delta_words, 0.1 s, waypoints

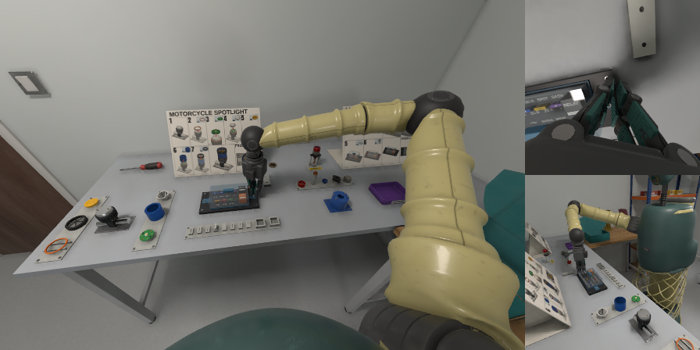R -29 501 523, 0 100 1, 94 0 -35, 8. Base. Head -20 39. Camera 534, 0 63 78, 100 0 0

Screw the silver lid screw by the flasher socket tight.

R right 7 near 5 tipnear 1 cw 25 close 8 B499500500 E503500
